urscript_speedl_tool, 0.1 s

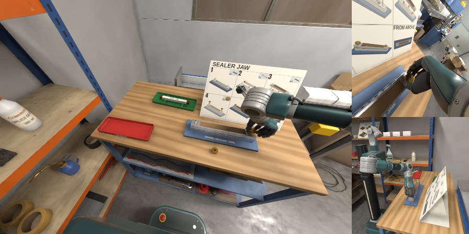R 343 434 304, -1 100 1, 98 0 18, 20, tips 17 29 124, 21 64 125, 4 65 125, -13 61 122, -28 64 109. Base. Camera 520, 0 75 66, 100 0 0

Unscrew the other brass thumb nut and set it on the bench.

speedl(in_tool([0.000, 0.000, 0.000, 0.05, 0.00, -1.92]), a=5)
rq_move(241)
set_thumb([0.000, 0.000, 0.000])
set_index([0.000, 0.000, 0.000])
set_middle([0.000, 0.000, 0.000])
set_ring([0.000, 0.000, 0.000])
set_little([0.000, 0.000, 0.000])
set_base([0.000, 0.000, 0.00])
